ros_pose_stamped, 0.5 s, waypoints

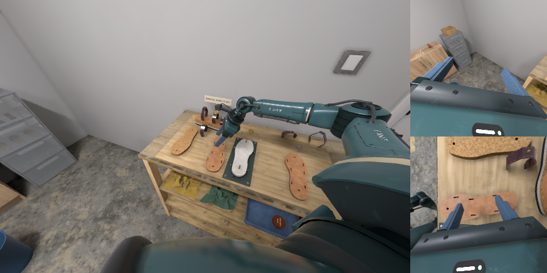R 527 -307 896, 26 39 -88, 82 -57 -1, 73. L 400 417 1234, 95 11 -29, -1 -92 -39, 110. Base. Head -26 40. Camera 106 -37 1324, 69 -33 -64, -43 -90 0
right_pose: {position: {x: 0.5267, y: -0.3070, z: 0.8965}, orientation: {x: -0.859, y: -0.451, z: -0.213, w: 0.117}}
right_gripper: {position: 0.0725}
left_pose: {position: {x: 0.3996, y: 0.4168, z: 1.2343}, orientation: {x: -0.795, y: 0.122, z: -0.574, w: 0.156}}
left_gripper: {position: 0.1100}
base: {forward: 0.0000, left: 0.0000, turn_left: 0.000}
head: {pan: -0.447, tilt: 0.696}

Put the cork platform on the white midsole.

right_pose: {position: {x: 0.5773, y: -0.2739, z: 0.8931}, orientation: {x: -0.953, y: -0.169, z: -0.246, w: 0.056}}
left_pose: {position: {x: 0.3996, y: 0.4167, z: 1.2343}, orientation: {x: -0.795, y: 0.122, z: -0.574, w: 0.156}}
